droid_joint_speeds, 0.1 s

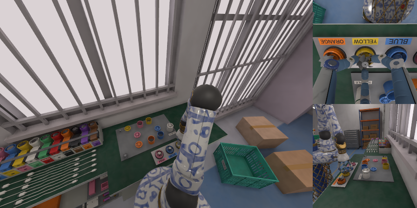R joints 47 31 7 126 -9 23 -92, 336 -235 806, 0 0 -100, 50 86 0, 35, tips 0 -24 146, 23 13 146, -22 13 146. Torso joints 513. Base. Camera 18 116 1548, 70 -32 -63, -42 -91 0

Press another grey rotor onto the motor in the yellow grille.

[-0.01, 0.05, -0.01, -0.01, -0.01, -0.04, 0.01, 0.87, 0.000, 0.121, -0.090, -0.133, -0.074, -0.142, 0.133, -0.082, -0.148, 0.000, 0.000, 0.000, 0.00]
